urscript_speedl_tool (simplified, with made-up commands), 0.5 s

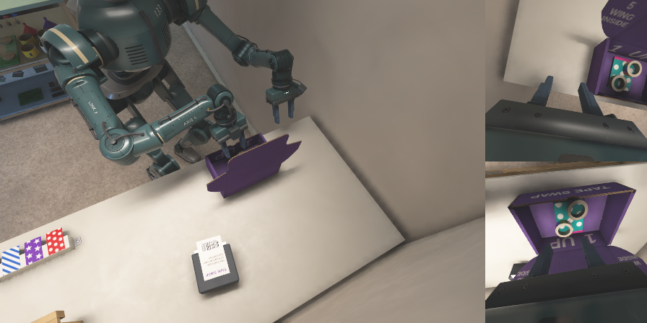R 9 773 466, 23 94 -26, 81 -4 59, 54. L 187 778 613, 19 91 -37, -88 -1 -47, 50. Base. Camera 915, 4 88 48, 100 -4 0

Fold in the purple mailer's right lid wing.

right: speedl(in_tool([-0.049, -0.241, -0.035, -0.37, -0.47, -0.59]), a=5)
right: rq_move(160)
left: speedl(in_tool([0.022, 0.031, 0.020, 0.01, 0.04, 0.01]), a=5)
left: rq_move(154)
set_base([0.000, 0.000, 0.000])
